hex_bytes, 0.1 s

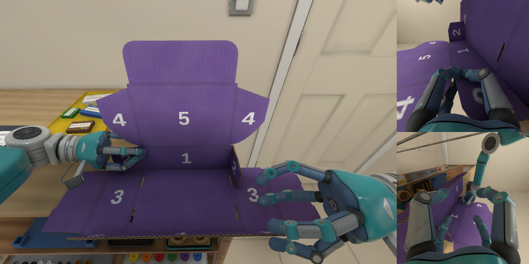R 99 226 101, -96 28 2, -18 -67 72, 66, tips 0 -40 123, 40 0 123, 0 40 123, -41 0 123. L -136 288 268, 97 20 12, -5 68 -73, 1, tips 0 8 121, 8 0 122, 0 -7 122, -6 0 123. Base. Head 0 40. Camera 350, 0 64 76, 100 0 0

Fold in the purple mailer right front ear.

79C7717EE82B80F7F572A800800800800800800800800800800800800800800800800800800FFF800800800800800800800800800800800800800800800800800
